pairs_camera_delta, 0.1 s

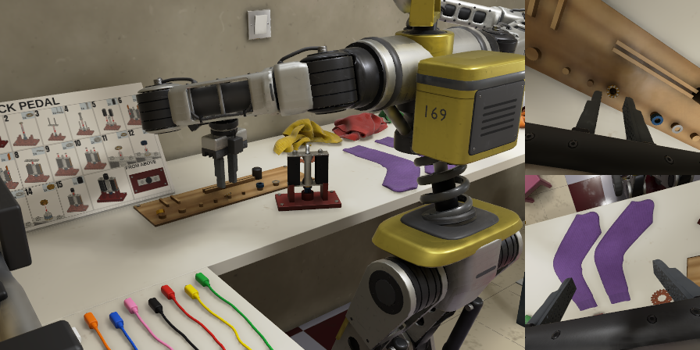R 391 -225 1389, 3 93 36, -82 22 -52, 110. L -87 12 1309, 3 94 35, 63 -29 72, 31. Base. Camera 1347, -3 -93 -36

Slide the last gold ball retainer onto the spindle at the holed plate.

L: position x=+0 y=+4 z=+2 rotation rx=+0.0 ry=-0.2 rz=-0.1 | base forward=+0 left=+0 turn_left=+0.0
